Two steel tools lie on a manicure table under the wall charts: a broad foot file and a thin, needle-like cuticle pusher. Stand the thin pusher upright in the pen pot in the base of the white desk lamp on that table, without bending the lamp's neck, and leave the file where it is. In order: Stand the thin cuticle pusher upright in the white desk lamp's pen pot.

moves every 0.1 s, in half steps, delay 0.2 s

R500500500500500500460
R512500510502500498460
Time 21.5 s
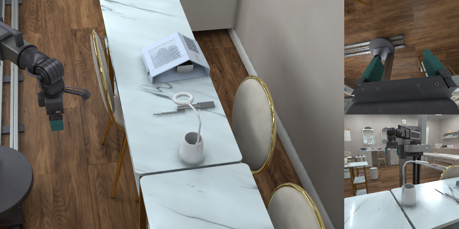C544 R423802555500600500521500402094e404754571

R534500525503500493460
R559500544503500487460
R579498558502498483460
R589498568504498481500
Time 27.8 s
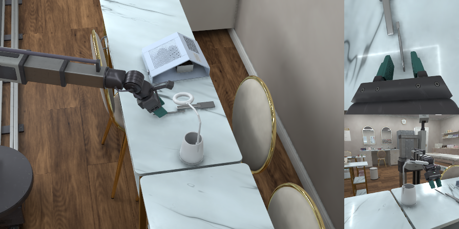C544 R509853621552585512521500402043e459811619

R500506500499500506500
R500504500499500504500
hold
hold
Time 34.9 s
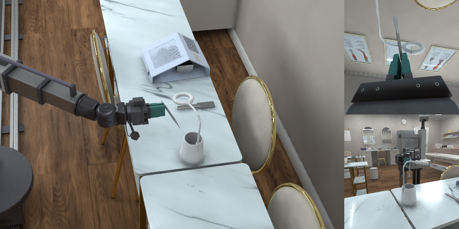C544 R512806572599497515486527595006e442807576

R534508480528514508500
R526508486520510506500
R519506492513506505500
R511502495507504503500
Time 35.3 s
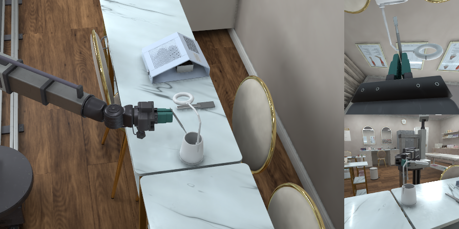C544 R518807567600500505495504600006e448807576

hold
hold
hold
R509512502500500508500
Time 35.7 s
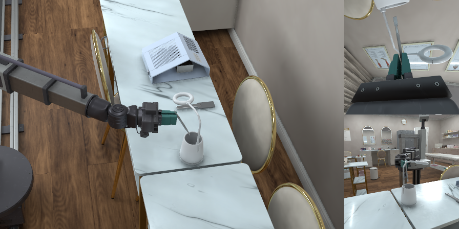C544 R520808566600501503497500600006e449807576

R519524502499500515500
R527534500499500521500
R527540500499500525500
R522546499500500527500
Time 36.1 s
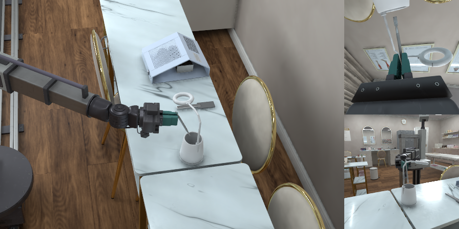C544 R523811566600507503497500600006e452807576

R518546500498500529500
R514544499498500527500
R508540500499500525500
R504532501500500520500
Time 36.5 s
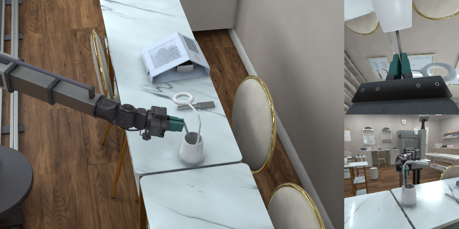C544 R527819566597524503497500600006e458807575

R502526502500500516500
R502518502501500512500
R500512500500500508500
hold
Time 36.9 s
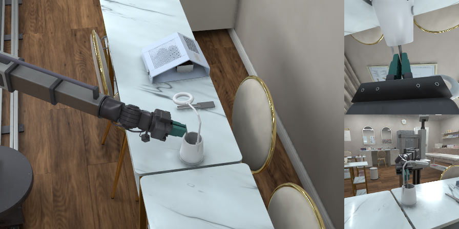C544 R528825566593536503497500600006e460807575

hold
hold
R502500500500500500520
hold
hold
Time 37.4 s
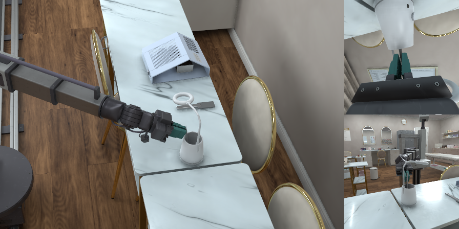C544 R528826566592538503497500600006e460807575

hold
hold
hold
hold
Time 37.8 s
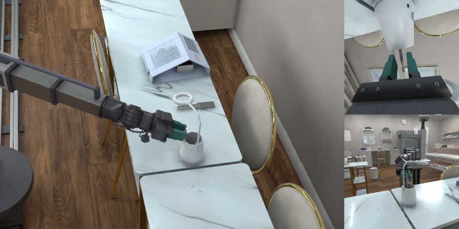C544 R528826566592538503497500600026e460807575

hold
R482500500500500500540
R461500501500500500540
R434498498500500500540
R418500498500500500540
R405500497500500500540
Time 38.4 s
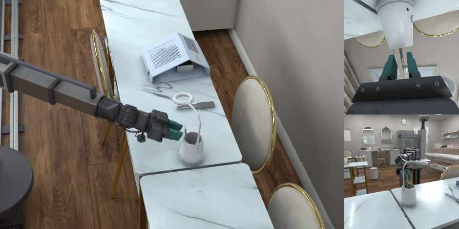C544 R522826566592538503497500600026e454807576

R403500497500500500540
R411500497500500500540
R427500496500500500540
R451500499500500502533
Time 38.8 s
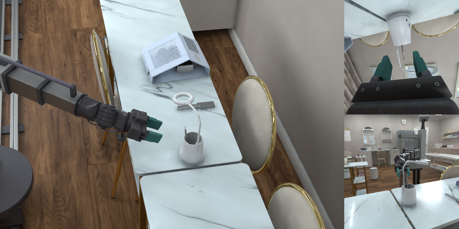C544 R503826566592538502497500600061e436807576

R469500499
R485500499
R496502499
hold
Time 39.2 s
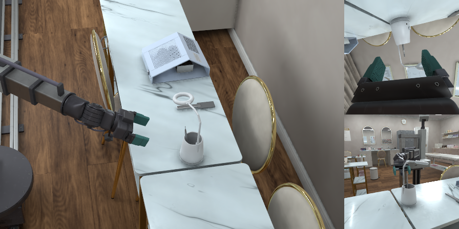C544 R496826566592539502497500600094e429807577

hold
hold
hold
hold
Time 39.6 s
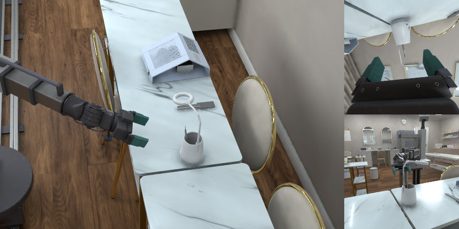C544 R496826566592539502497500600094e429807577

hold
hold
hold
hold
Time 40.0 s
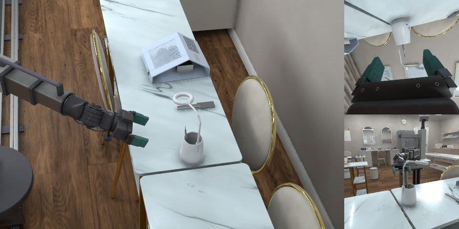C544 R496826566592539502497500600094e429807577

hold
hold
hold
hold
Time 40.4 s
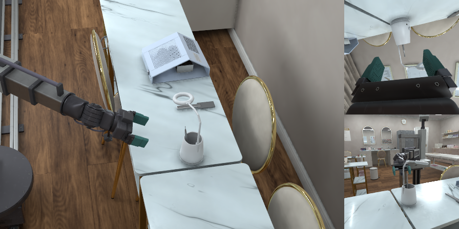C544 R496826566592539502497500600094e429807577

done
